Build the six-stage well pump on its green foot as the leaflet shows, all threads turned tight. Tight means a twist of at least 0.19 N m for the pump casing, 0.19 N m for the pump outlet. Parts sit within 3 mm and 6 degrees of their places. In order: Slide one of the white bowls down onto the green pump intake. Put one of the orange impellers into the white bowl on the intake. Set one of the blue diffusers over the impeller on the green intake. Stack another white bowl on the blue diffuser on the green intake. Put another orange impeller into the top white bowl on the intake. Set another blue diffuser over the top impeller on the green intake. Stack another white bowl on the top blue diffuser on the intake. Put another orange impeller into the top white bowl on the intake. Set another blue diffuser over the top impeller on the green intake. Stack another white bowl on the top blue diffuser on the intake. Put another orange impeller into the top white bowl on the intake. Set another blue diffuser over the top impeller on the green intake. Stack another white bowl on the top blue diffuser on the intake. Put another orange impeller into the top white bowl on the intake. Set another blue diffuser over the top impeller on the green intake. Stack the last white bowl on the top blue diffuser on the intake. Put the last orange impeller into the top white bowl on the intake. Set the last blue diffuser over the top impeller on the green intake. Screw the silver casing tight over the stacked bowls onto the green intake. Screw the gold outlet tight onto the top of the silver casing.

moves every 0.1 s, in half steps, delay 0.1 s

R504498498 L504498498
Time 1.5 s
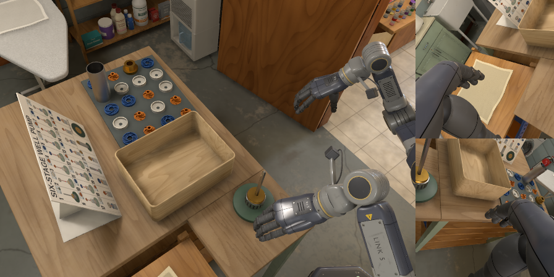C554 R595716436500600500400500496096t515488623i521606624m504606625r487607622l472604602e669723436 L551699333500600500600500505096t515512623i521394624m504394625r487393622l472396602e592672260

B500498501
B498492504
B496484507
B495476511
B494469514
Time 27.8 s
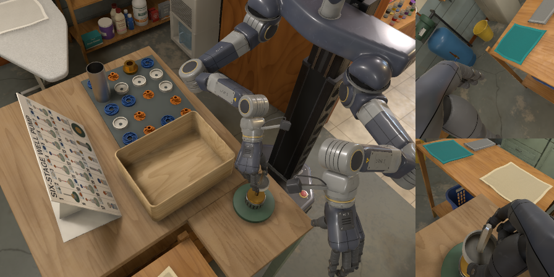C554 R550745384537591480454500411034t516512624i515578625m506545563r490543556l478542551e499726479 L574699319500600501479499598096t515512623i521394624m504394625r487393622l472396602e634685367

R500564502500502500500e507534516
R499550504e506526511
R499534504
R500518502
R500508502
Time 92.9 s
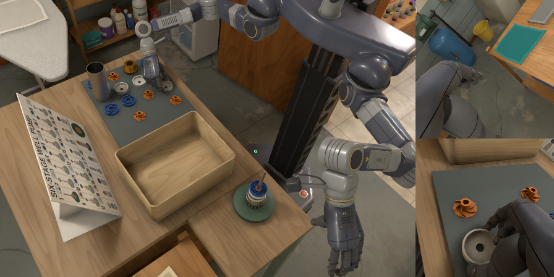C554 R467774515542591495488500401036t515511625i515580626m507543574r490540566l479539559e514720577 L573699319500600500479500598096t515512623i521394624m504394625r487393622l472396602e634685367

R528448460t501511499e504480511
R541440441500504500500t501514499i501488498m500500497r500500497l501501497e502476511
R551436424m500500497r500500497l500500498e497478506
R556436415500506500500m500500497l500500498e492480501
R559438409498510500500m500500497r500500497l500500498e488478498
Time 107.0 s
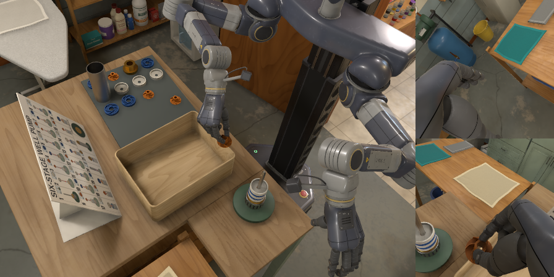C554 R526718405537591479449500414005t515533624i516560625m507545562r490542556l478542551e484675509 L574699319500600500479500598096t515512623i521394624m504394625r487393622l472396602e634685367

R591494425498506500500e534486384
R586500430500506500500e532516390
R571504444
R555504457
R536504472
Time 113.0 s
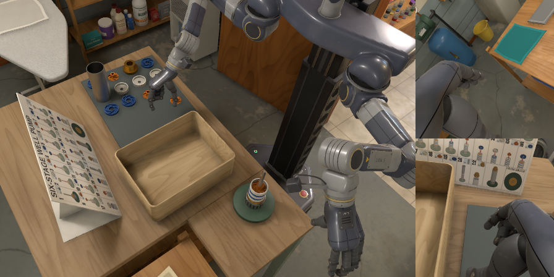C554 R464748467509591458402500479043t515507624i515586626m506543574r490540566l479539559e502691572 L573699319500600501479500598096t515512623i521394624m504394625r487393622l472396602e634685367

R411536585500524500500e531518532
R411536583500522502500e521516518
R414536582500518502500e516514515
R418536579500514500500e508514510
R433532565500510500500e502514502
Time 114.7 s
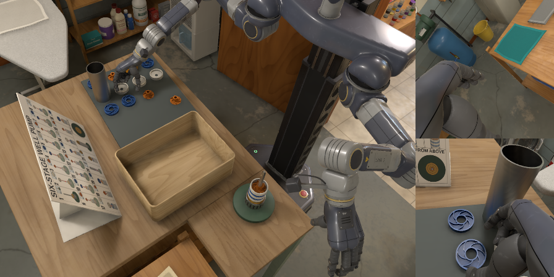C554 R431763498500591458400500500043t515507624i515586626m506543574r490540566l479539559e508697577 L573699319500600500479500598096t515512623i521394624m504394625r487393622l472396602e634685367

hold
R503506494
R504516491
R502528488
R501534492
R503536496
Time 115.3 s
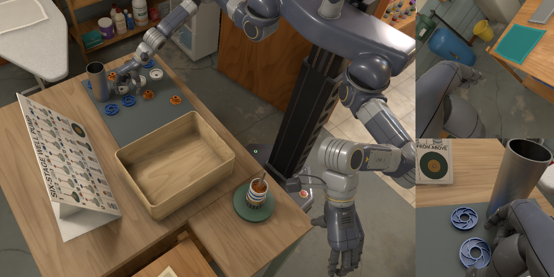C554 R431768496500591458400500500043t515507624i515586626m506543574r490540566l479539559e506702576 L573699319500600500479500598096t515512623i521394624m504394625r487393622l472396602e634685367

R502532498
R502524498e493510493
R502516500e493506493
hold
hold
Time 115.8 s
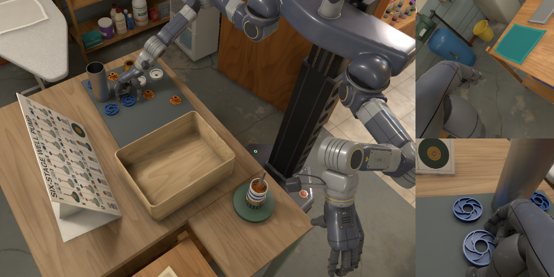C554 R431775495500591458400500500043t515507624i515586626m506543574r490540566l479539559e506705575 L573699319500600500479500598096t515512623i521394624m504394625r487393622l472396602e634685367

hold
R502498500
Rt500505500i500498499
R502500500t500512500i500490499
R502502500i500489500
Rt500504500i500496500
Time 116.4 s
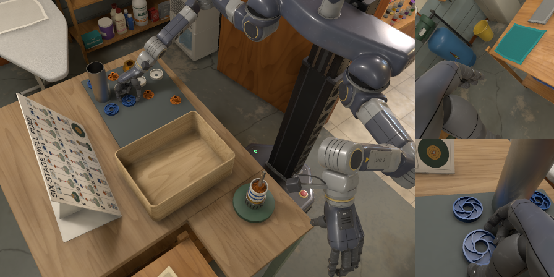C554 R431775495500591457400499500034t515513624i514581625m506543574r490540566l479539559e506706575 L573699319500600500479500598096t515512623i521394624m504394625r487393622l472396602e634685367

R502498500t500507500i501493500m500500497r500500498l500501498
R504488499t501511499i502490499r500500497l501500497
R512476492m500500497r500500497l501500497
R524460480500498500500t501512499i501488499m500500497r500500497l501501497
R539448464500494500500m500500497r500500497l501500498
R558438448500490500500m500500497r500500497l500500498e494464499
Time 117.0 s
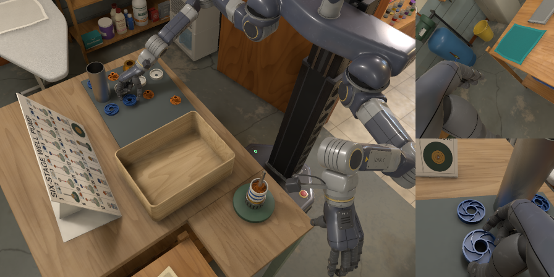C554 R434769492500591458400500499033t515514625i515580625m506544569r490540562l479540555e506703576 L573699319500600500479500598096t515512623i521394624m504394625r487393622l472396602e634685367

R573434436500486500500m500500497r500500497l500500498e491462494
R579436427498480500500e486466489
R581440423498474500500t501512498m500500497r500501497l500501498e481464480
R585444422500472498500e474466473
R586444420500472498500e471466468
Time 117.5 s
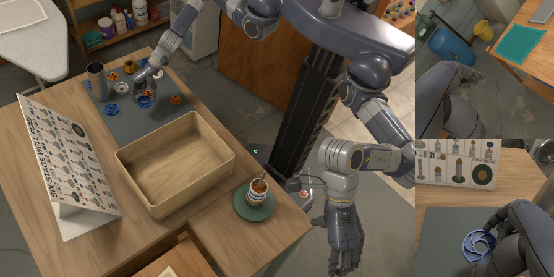C554 R455752473508590458402500481033t515514624i515580625m506544565r490540558l479540552e502693573 L573699319500600501479500598096t515512623i521394624m504394625r487393622l472396602e634685367

R586446420500472500500m500501498r499501499l500501499e468468464
R588450421500472500500e464474453
R586452418498472500500e461472444
R586454418498472500500t502512499r500502499e461474438
R588456419500474500500e456490427
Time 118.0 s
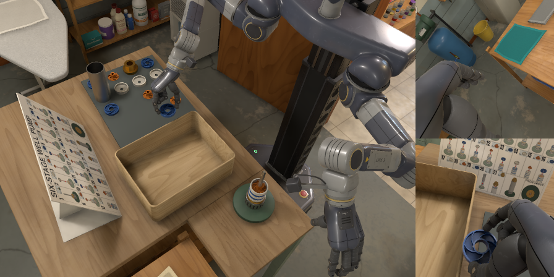C554 R479738450519591462410500456033t515514624i515580626m506545563r490541557l478541551e493684559 L573699319500600500479500598096t515512623i521394624m504394625r487393622l472396602e634685367

R590458419500474500500e454512418
R591460417498472500500e459504411
R589462417498472500500e464512400
R589464417500472500500e469512391
R591466417500472500500e480496387
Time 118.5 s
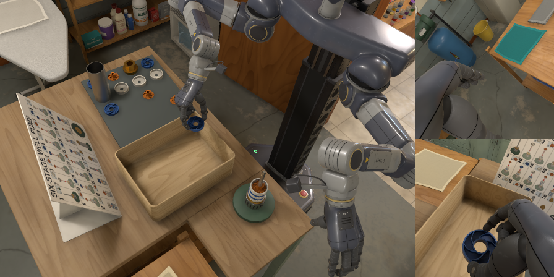C554 R504727427528591468425500434033t516514624i515580626m506545563r490543556l478542551e482686533 L573699319500600500479500598096t515512623i521394624m504394625r487393622l472396602e634685367

R591468417500474500500e493482383
R591472415498474500500e503484385
R593476415498474500500e511492386
R593480415498476500500e521492386
R590486419498480500500e530494390
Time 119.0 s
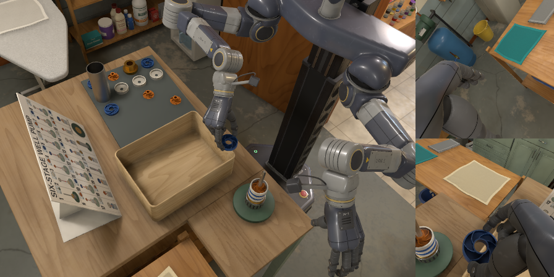C554 R529720404535591476444500417033t516514624i515580626m506545563r490543556l478542551e484682501 L574699319500600500479500598096t515512623i521394624m504394625r487393622l472396602e634685367

R585492424500486500500e537496397
R570500438500490500500e536500417
R553506455498494500500e529504440
R534510472e519508463
R519510487e512506478
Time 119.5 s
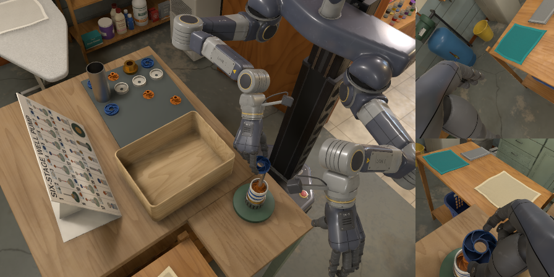C554 R549720386537591480453500412033t516514624i515580626m506545563r490543556l478542551e493681481 L574699319500600501479499598096t515512623i521394624m504394625r487393622l472396602e634685367

R507504497
hold
hold
hold
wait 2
R499498506
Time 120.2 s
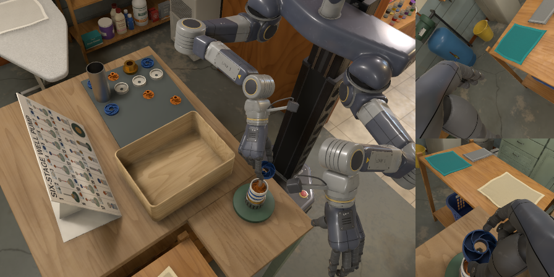C554 R550721384537591480453500412033t516514624i515580626m506545563r490543556l478542551e493681480 L574699319500600501479499598096t515512623i521394624m504394625r487393622l472396602e634685367

R497498506
Rt500512499
hold
hold
R504500503
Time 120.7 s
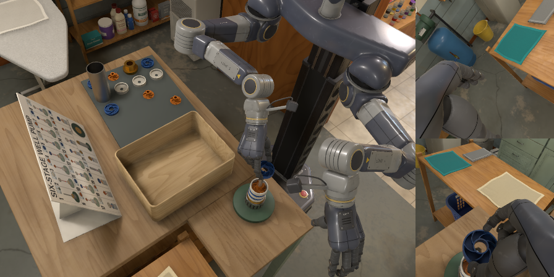C554 R550721385537591480453500412033t515514625i515580626m506545563r490543556l478542551e493682480 L574699319500600501479499598096t515512623i521394624m504394625r487393622l472396602e634685367

R504502503
R503506505
R501510504
R499516504
R499520504
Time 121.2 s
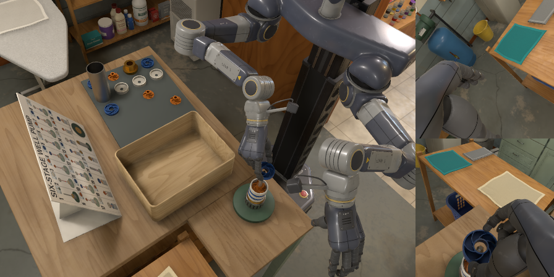C554 R550724385537591480453500412033t515514625i515580626m506545563r490543556l478542551e493683480 L574699319500600501479499598096t515512623i521394624m504394625r487393622l472396602e634685367

R500530502
R502544502
R501556504e499528496
R501560504e498526498
R499552504e498526498
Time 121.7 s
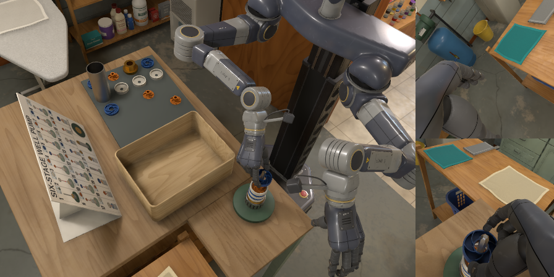C554 R550737385537591480453500412033t515514625i515580626m506545563r490543556l478542551e492689479 L574699319500600501479499598096t515512623i521394624m504394625r487393622l472396602e634685367

R499540504e501522496
R500528502
R502518502
R500512502
R499510504
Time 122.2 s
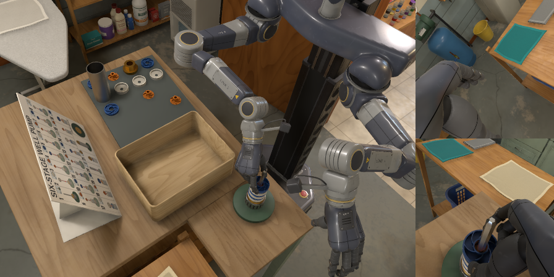C554 R550744384537591480453500412033t515514625i515580626m506545563r490543556l478542551e492694479 L574699319500600501479499598096t515512623i521394624m504394625r487393622l472396602e634685367

R499506504
hold
hold
Rt501509499i500491499
R499496504t500503500i500497500
R499492504t500499500i500501500
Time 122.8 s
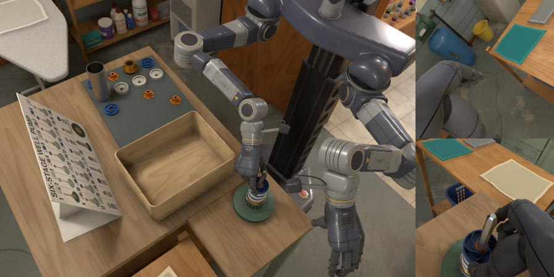C554 R550745385537591480453500412034t515514625i515580625m506545563r490543556l478542551e492694479 L574699319500600501479499598096t515512623i521394624m504394625r487393622l472396602e634685367

R497488506t500498500i500502500
R490484512t500497500i500503500
R478480522t500496500i500504500
R462478542t500495500m500499505r500498504l500499501e475484548
R448480564500498500500m500498507r500499504l501498505e464484577
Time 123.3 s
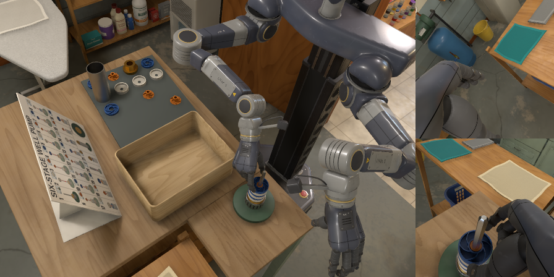C554 R546741388537591480453500412040t515510625i515585626m506545563r490543556l478541551e489691485 L574699319500600501479499598096t515512623i521394624m504394625r487393622l472396602e634685367

R437486586m500498507r500498507l500499504e459494602
R430490603500496500500m500500506l500499503e463498623
R427494611m500501504r500500503l500500502e472498639
R429496611500496500500m500501503r500500502e488500642
R431498611500494498500r500500502l501500502e504508645
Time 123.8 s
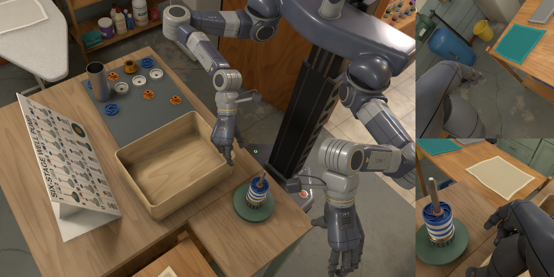C554 R528739413538591480455499411043t515507625i515586626m506543573r490541564l478540556e480690520 L573699319500600501479499598096t515512623i521394624m504394625r487393622l472396602e634685367

R433502612500494498500e518518648
R433504612500494500500r500500501l500500502e535526643
R430508613502494500500r500500501e548532637
R430510613l500500501e560544625
R433512612500496500500e570544608
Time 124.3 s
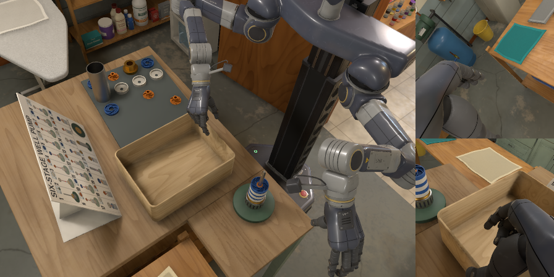C554 R508740444539590482459500409043t515507625i515586626m506543574r490540566l478540559e492698559 L573699319500600501479499598096t515512623i521394624m504394625r487393622l472396602e634685367

R433516612500494500500e573546591
R431516611502494500500e572544574
R431520611502494500500e567538557
R433524610502494500500e559534543
R433526610502494500500e548530529
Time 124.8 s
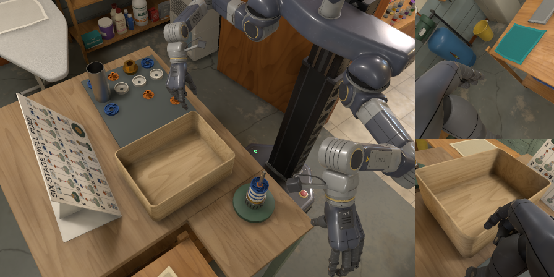C554 R490745474540590483463499407043t515507625i515586626m506543574r490540566l478539559e511710579 L573699319500600501479499598096t515512623i521394624m504394625r487393622l472396602e634685367

R433528610502494500500e539524521
R433530610502494500500e526516513
R433530610e515510507
R435532608500496502500e504506501
R436532606500494502500e493502495
